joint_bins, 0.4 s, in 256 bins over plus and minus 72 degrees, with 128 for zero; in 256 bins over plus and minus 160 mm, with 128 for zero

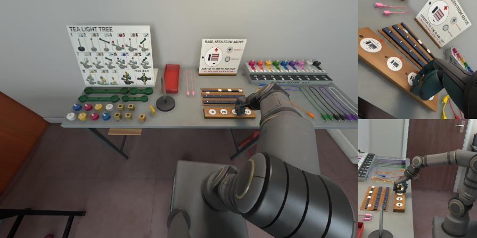R joints 38 -18 15 129 26 41 -39, 388 -81 19, -9 0 -100, 100 0 -9, 0, tips 15 32 90, 16 44 91, 6 37 57. Torso joints 240. Base. Camera 10 165 478, 56 5 -83, 9 -100 0

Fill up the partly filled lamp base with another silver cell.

131 126 130 130 134 126 123 0 128 128 128 129 127 128 128 129 126 129 128 128 128
